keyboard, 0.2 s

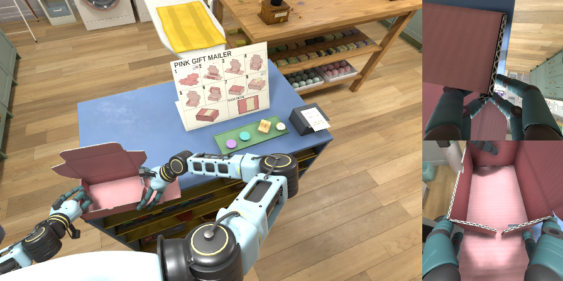R -233 800 317, -70 70 -14, -21 -1 98, 112, tips 20 -68 130, 19 86 121, -19 62 132, -19 -62 131. L -442 766 288, -9 56 82, -96 17 -22, 3, tips 18 9 127, 19 -10 127, -19 -9 132, -19 0 130. Base. Camera 1627, 2 83 56, 100 -2 0

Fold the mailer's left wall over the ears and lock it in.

R> middle 0 -1 0 L> d1 r5 x3
